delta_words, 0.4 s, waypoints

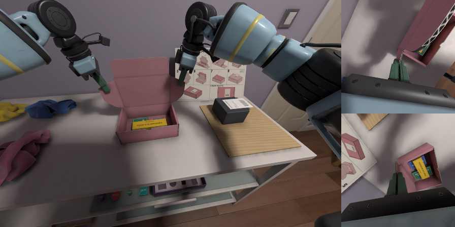R 40 205 445, -22 97 12, -15 9 -98, 2. L -247 205 397, 18 96 19, 46 9 -88, 2. Base. Head -9 40. Camera 396, 0 64 77, 100 0 0

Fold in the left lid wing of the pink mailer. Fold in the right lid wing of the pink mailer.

R left 1 down 3 near 3 tipnear 1 cw 4 close 2 L right 3 down 3 near 4 tipnear 1 ccw 4 close 2 B500500500 E501500
